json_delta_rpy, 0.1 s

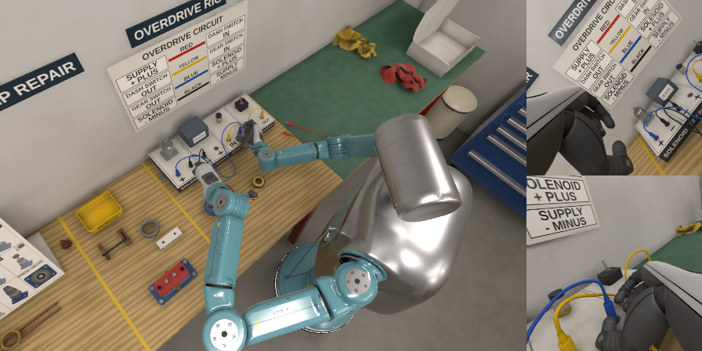R 648 -190 54, 88 1 -47, 9 -98 15, 13, tips 17 27 107, 17 67 108, 7 44 74. L 550 168 266, 37 -5 -93, -83 42 -36, 13, tips 17 -27 106, 17 -66 108, 7 -44 74. Base. Camera 217 484 1141, 19 -44 -88, -85 -52 8

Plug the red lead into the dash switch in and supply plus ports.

{"right": {"position": {"x": -7.7, "y": 1.2, "z": 6.5}, "rotation": {"roll": -0.4, "pitch": 0.1, "yaw": 0.5}, "grip": 0.13, "thumb": {"thumb_x": 0.3, "thumb_y": -0.9, "thumb_z": -1.0}}}
